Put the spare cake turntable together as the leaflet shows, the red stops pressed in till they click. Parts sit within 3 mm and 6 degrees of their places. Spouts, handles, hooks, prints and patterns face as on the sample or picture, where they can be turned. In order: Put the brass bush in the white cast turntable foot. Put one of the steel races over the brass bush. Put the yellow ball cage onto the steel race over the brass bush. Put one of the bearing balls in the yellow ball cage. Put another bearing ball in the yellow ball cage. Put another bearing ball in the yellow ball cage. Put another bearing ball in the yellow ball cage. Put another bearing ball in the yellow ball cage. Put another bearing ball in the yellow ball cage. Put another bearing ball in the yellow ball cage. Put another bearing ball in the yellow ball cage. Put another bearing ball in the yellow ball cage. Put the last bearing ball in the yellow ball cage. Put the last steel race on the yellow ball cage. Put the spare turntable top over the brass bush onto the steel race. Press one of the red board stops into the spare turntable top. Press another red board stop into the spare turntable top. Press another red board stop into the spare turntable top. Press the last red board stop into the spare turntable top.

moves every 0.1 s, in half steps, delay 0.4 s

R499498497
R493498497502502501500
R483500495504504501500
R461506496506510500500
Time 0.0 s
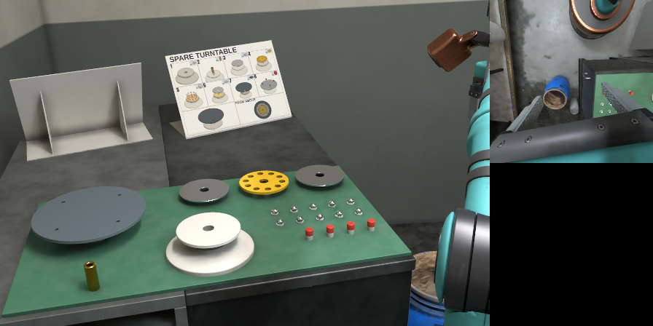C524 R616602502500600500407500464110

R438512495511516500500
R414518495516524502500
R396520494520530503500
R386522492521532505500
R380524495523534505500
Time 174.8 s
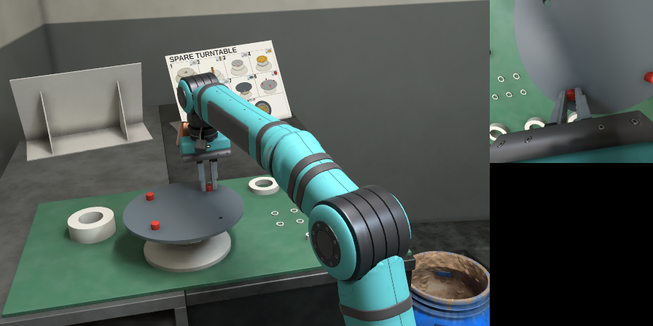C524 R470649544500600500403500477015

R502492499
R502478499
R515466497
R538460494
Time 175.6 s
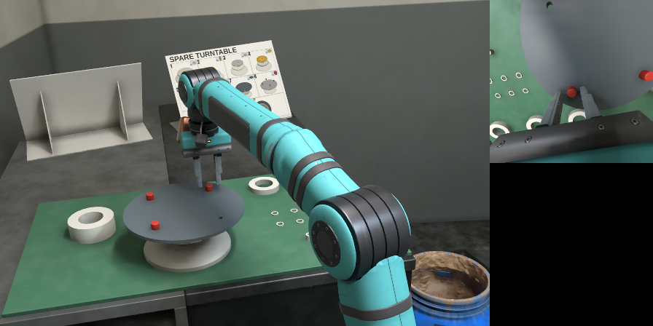C524 R472645544500600500403500478033

R637522482
R637522483
R638522481
R638522481
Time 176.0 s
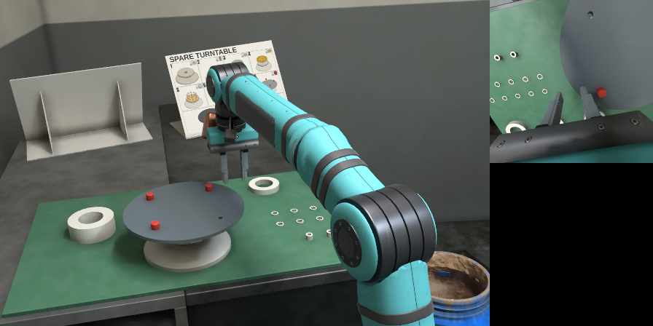C524 R495645542499600500403499478033

R636522480
R636522482
R636522480
R636522482
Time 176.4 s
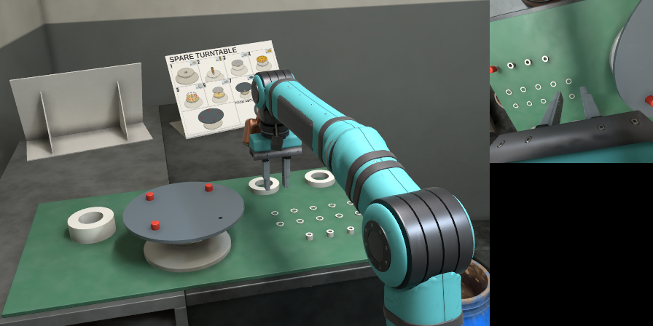C524 R519649539499600500403499478033

R634524482
R629526483
R617538484
R593552487
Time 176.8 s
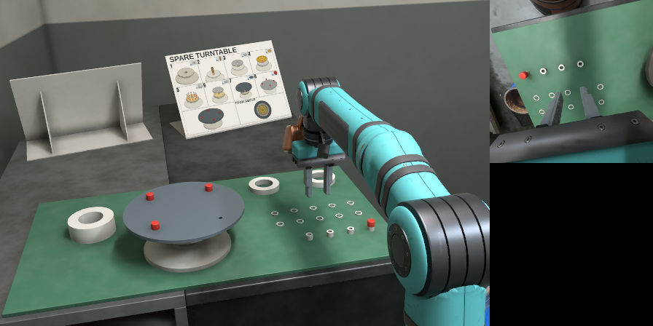C524 R540653536499600500403499478033

R564558490
R532552495
R511536496500500498500
hold
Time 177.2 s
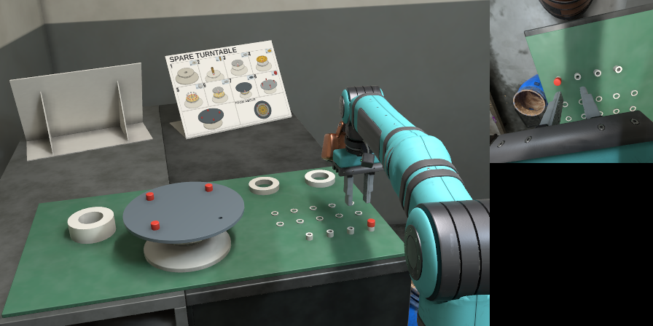C524 R562661533499600500403499478033

hold
hold
hold
hold
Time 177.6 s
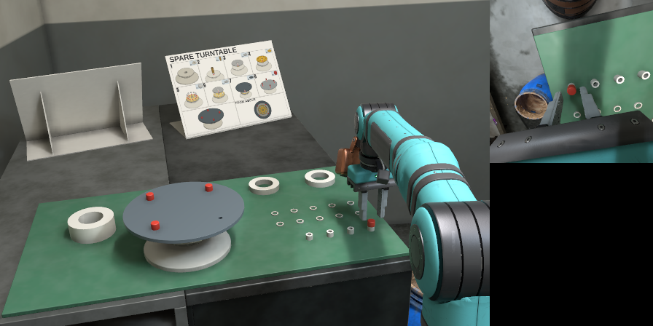C524 R565668533499600500403499478033

R497498497
hold
R497498497
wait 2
R498504498
R498512498
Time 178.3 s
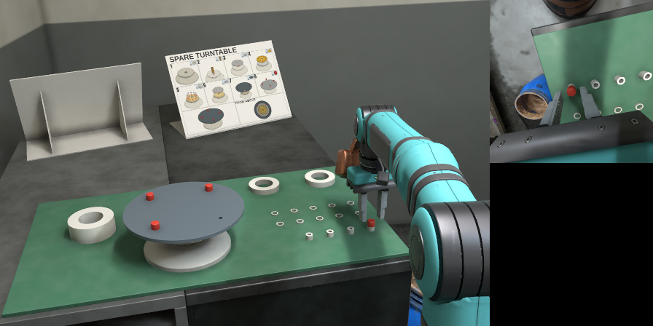C524 R564668533500600500403500478033

R498518498
R498518498
hold
R498504498
hold
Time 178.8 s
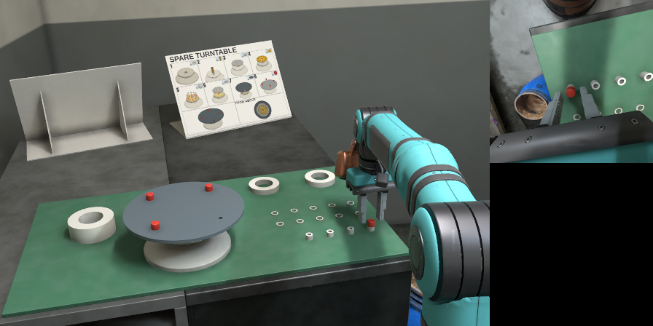C524 R564670533500600500403500478033

R498498498500500500467
hold
hold
hold
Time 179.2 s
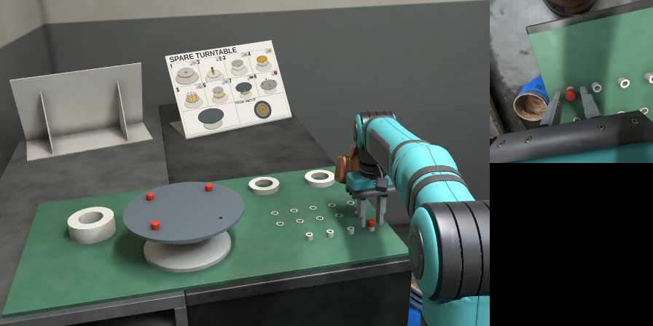C524 R564672533500600500403500478033

R498496498
R498486498
R495476497
R474468490
R444464483
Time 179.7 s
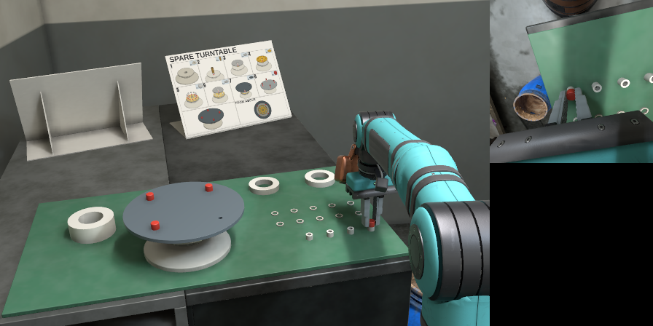C524 R564672533500600500403500478015

R416462475
R396460470
R386458468
R382456467
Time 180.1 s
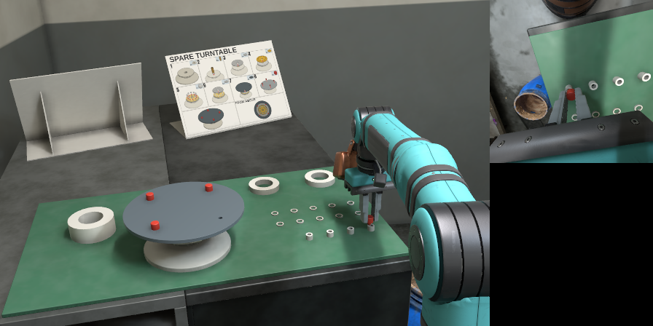C524 R559667532500600500403500478015

R380456466
R381458466
R382460467
R382458469
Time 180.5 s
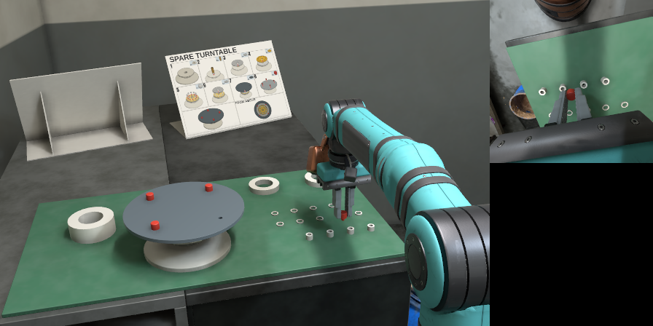C524 R539660527500600500403500478015

R382458467
R382458467
R382458467
R384458469
